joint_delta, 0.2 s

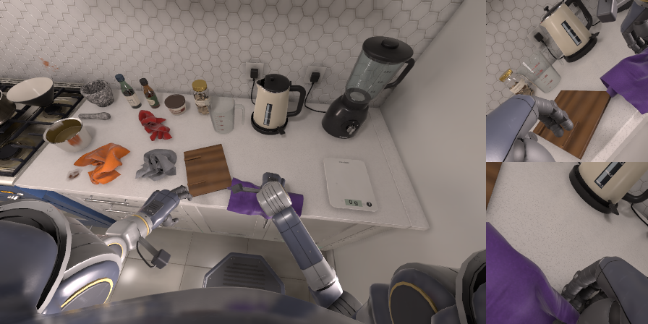R joints 2 -4 -39 107 -26 -77 42, 385 -50 452, -3 0 -100, 99 -11 -3, 13, tips 16 34 123, 21 62 125, 4 62 125, -13 61 122, -27 60 109. L joints -25 -66 28 139 46 -27 -25, 265 214 544, 24 -8 -97, -92 29 -26, 59, tips 15 -10 124, 24 -84 125, 6 -84 125, -10 -40 66, -21 -39 59. Torso joints 725. Base. Head 6 57. Camera 100 8 1095, 54 5 -84, 10 -100 0

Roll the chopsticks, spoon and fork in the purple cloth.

R502499503509506503490487t501510497i499494498m500497499r500497499l500500500 L500500500500500500500501t500500500i500501500m500500500r500500499l500500500 B500500500
